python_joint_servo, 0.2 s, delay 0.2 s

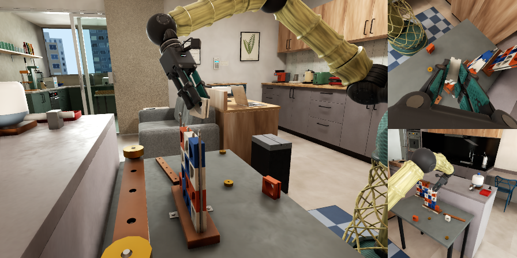R joints 142 29 7 76 5 -79 67, 810 -372 288, -11 56 -82, 98 19 0, 22. Torso joints 497. Base. Camera 1145 106 350, -54 -80 -24, -82 57 -3
arm.servo_j([2.482, 0.508, 0.115, 1.320, 0.091, -1.376, 1.173])
arm.gripper.move(0.022)
torso.move(0.497)
base.move(0.000, 0.000, 0.000)

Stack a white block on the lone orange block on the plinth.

arm.servo_j([2.553, 0.601, 0.060, 1.403, 0.323, -1.107, 1.421])
arm.gripper.move(0.013)
